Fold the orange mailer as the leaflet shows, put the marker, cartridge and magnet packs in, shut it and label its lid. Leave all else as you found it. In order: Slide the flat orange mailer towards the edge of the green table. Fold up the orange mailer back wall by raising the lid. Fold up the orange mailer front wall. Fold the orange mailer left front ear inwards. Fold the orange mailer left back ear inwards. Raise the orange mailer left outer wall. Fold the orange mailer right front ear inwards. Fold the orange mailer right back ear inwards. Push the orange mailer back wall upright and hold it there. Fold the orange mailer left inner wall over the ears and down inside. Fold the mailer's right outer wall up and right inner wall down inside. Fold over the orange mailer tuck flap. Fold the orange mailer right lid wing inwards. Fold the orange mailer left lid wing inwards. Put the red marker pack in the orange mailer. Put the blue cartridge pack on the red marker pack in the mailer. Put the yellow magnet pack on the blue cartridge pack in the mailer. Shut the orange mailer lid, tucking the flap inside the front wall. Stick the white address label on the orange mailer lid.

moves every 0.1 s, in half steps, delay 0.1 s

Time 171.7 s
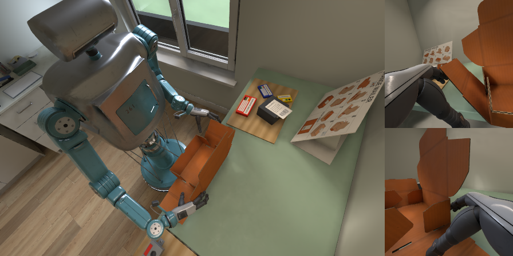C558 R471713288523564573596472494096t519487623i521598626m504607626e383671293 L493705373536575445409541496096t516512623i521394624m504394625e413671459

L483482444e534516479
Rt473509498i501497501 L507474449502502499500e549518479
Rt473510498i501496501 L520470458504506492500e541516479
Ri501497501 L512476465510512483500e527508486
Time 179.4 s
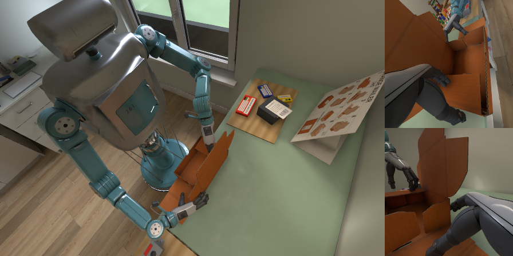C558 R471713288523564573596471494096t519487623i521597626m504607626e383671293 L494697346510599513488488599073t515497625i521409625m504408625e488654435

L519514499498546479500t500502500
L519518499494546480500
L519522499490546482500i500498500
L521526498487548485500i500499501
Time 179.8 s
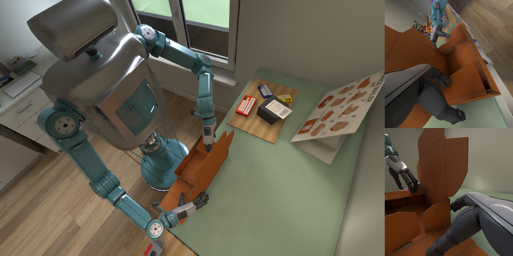C558 R471713288523564573596471494096t519487623i521597626m504607626e383671293 L498699346528596504520490597071t515496625i521409625m504410625e490651437

Rt475510498i501496501 L521534498484548487500
L522540497482544488500
L522548497486536490500
Rt477509498i500497500 L521550495490526492500i500501500
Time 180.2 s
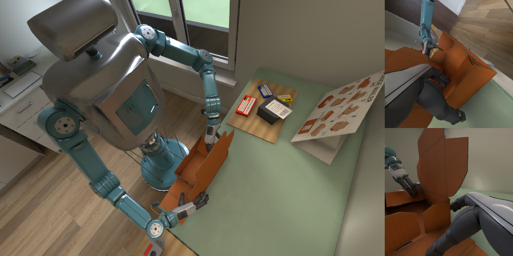C558 R471713288523564573596471494096t519487623i521597626m504607626e383671293 L502706345534592482551498586072t515497625i521408626m504410625e491649442

L514534495495514496500i500502500
Rt478509499
Rt478509499i500495501
Rt479509500i500495502 Li501503500
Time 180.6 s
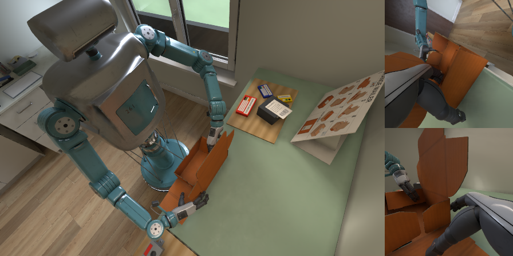C558 R471714288523564573596471495096t520487623i521597626m504607626e383671293 L504711344534591475558500581072t515497625i521408626m504410625e491649441

Ri500494502 Lt500501500i501501500m500501500
Ri500495501 Lt500495500i500499500m500506500
Rt479509499i500497500 Lt500490500m500512500
Ri500499500 Lt500490500m500511500
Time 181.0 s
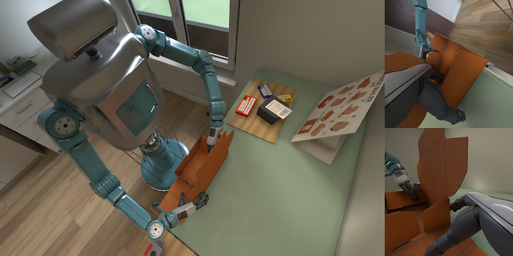C558 R471714288524564573596471495096t520487623i521597627m504607626e383671293 L504711344534591476558500581069t515495625i521408625m504413625e491649441

Rt478509499 Lt500495500m499500500
Rt479509499i500498500 Li500505501m500500499
Rt481509500i500498500
Rt481510500 Lt500497500i500507500m500505500
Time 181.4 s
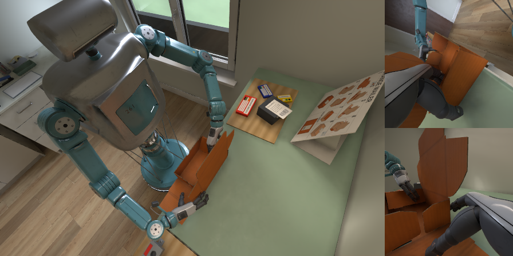C558 R471714288523564573596471495096t520488623i521598626m504607626e383671293 L504711344534591476558500581061t515488625i521409626m504414625e491649441

Rt484510501
Rt485510501 Lm500504500
Ri501497501 Lt500497500i500505500m500505500
Li500505500
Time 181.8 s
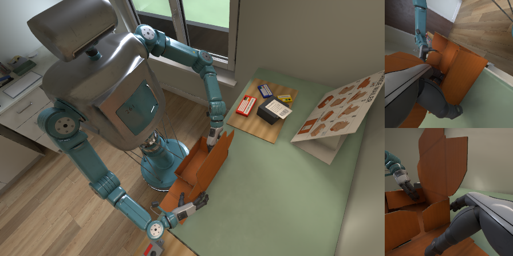C558 R471714288523564573596471495096t522488623i521598626m504607626e383671292 L504711344534591476558500581055t515485625i521413626m504417625e491649441

Rt484507500i500496501 Lt500497499i500506500m500505500
Lt500497499m500505499
Ri500495501 Lt500496499i500506499m500505499
Ri500495501 Li500505500m500505500
